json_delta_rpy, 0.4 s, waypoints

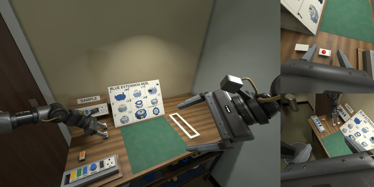R 378 -87 382, 21 73 -66, 91 10 40, 110. L 590 306 63, 31 -60 -74, -88 -47 1, 67. Base. Camera 140 12 609, 86 12 -49, 14 -99 0

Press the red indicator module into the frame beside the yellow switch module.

{"right": {"position": {"x": -0.2, "y": 0.3, "z": 1.2}}, "left": {"position": {"x": 2.1, "y": 0.5, "z": -7.2}, "rotation": {"roll": 0.1, "pitch": -0.3, "yaw": 0.2}}}
